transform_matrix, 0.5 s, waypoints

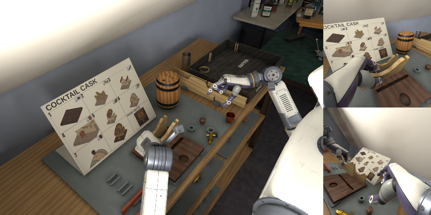R 445 -306 1010, 34 55 -76, 74 34 58, 46, tips 15 5 125, 15 88 125, 6 44 74, -10 41 66, -21 39 60. L 507 -8 948, 5 -55 -83, -99 10 -13, 6, tips 18 -37 125, 23 -58 123, 5 -57 121, -13 -70 122, -28 -72 109. Camera 118 442 1653, 48 -58 -66, -77 -63 0
right matrix: -0.580 0.742 0.335 0.445 0.759 0.343 0.553 -0.306 0.296 0.576 -0.762 1.010; gripper: 0.046; thumb: 0.015 0.005 0.125; index: 0.015 0.088 0.125; middle: 0.006 0.044 0.074; ring: -0.010 0.041 0.066; little: -0.021 0.039 0.060
left matrix: -0.152 -0.987 0.052 0.507 -0.829 0.098 -0.550 -0.008 0.538 -0.126 -0.833 0.948; gripper: 0.006; thumb: 0.018 -0.037 0.125; index: 0.023 -0.058 0.123; middle: 0.005 -0.057 0.121; ring: -0.013 -0.070 0.122; little: -0.028 -0.072 0.109

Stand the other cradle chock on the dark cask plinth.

right matrix: -0.581 0.742 0.336 0.445 0.758 0.342 0.555 -0.306 0.296 0.577 -0.761 1.010; index: 0.015 0.089 0.125; middle: 0.006 0.044 0.073; little: -0.021 0.038 0.060
left matrix: -0.195 -0.977 0.084 0.499 -0.814 0.113 -0.570 -0.058 0.548 -0.180 -0.817 0.904; gripper: 0.000; thumb: 0.020 -0.064 0.114; index: 0.021 -0.044 0.118; middle: 0.005 -0.045 0.114; little: -0.027 -0.072 0.109
